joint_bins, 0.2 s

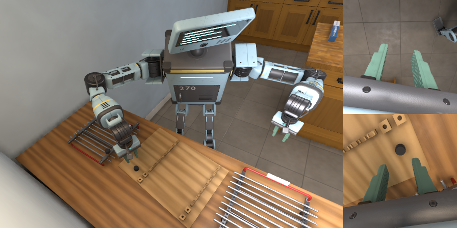R joints 129 51 -112 96 -82 79 2, 525 -311 944, 0 0 -100, 65 -76 0, 38. L joints 86 78 -52 120 90 -101 0, 396 398 985, -1 0 -100, -66 -75 1, 38. Torso joints 428. Base. Camera 1006 -6 1754, -69 -12 -71, -10 99 -8

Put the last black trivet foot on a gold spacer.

122 130 126 130 123 122 140 88 128 128 128 128 128 128 129 88 128 128 128 128
